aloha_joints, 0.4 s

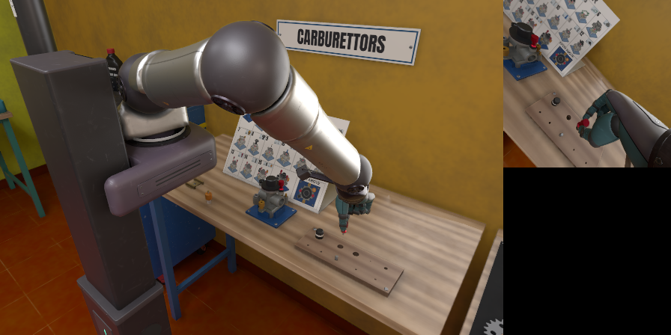R joints 104 75 49 105 -37 18 -63, 338 -319 122, 0 -1 -100, 97 25 0, 4, tips 15 33 124, 16 58 125, 7 45 63, -10 43 56, -22 41 51. Torso joints 913. Base. Camera -316 -592 657, 66 58 -48, 65 -76 -2
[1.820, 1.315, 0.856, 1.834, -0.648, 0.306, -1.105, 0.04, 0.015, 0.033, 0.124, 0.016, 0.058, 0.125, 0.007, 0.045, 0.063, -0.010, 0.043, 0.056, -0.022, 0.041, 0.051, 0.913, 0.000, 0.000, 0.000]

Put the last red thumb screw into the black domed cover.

[1.618, 1.085, 0.749, 2.129, -0.582, 0.008, -0.903, 0.00, 0.016, 0.041, 0.121, 0.017, 0.050, 0.122, 0.007, 0.045, 0.063, -0.010, 0.043, 0.056, -0.021, 0.041, 0.051, 0.913, 0.000, 0.000, 0.000]
